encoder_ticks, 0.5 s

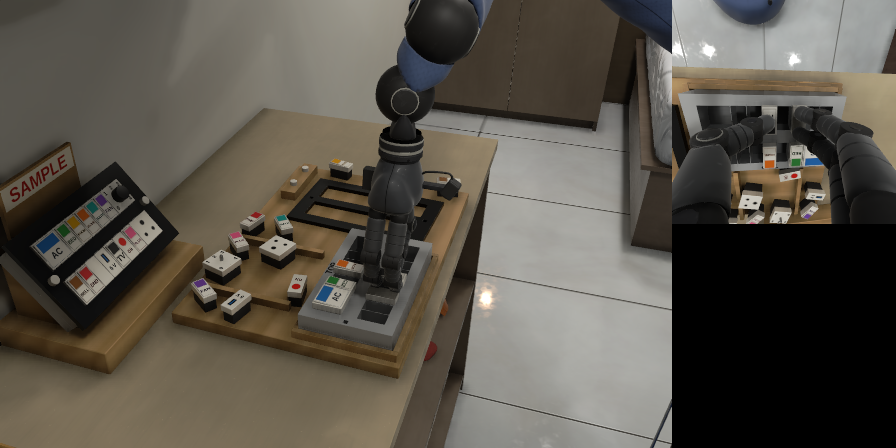R joints 123 19 -110 112 -64 24 105, 663 59 97, 3 11 -99, 18 98 11, 24, tips 0 -24 175, 15 23 178, -15 23 178. Torso joints 467. Base. Camera 587 877 697, 16 -83 -54, -98 -18 -1
3448,2261,797,3320,1322,2320,3247,24,0,-24,175,15,23,178,-15,23,178,467,0,0,2048

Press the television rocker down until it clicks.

3444,2271,806,3321,1330,2320,3245,29,0,-28,179,15,23,178,-15,22,178,466,0,0,2048
